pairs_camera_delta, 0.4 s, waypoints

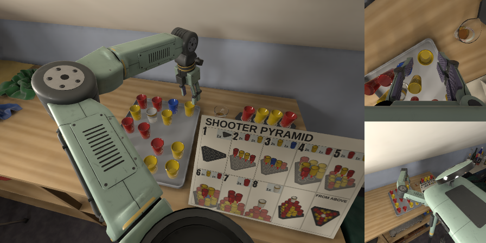R 33 -113 732, 12 56 82, 74 50 -45, 57. Base. Head 12 48. Camera 585, 0 -67 -74

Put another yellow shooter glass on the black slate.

position x=+1 y=+35 z=+40 rotation rx=+0.0 ry=+0.3 rz=+0.4 grip=+4 | base forward=+0 left=+0 turn_left=+0.0
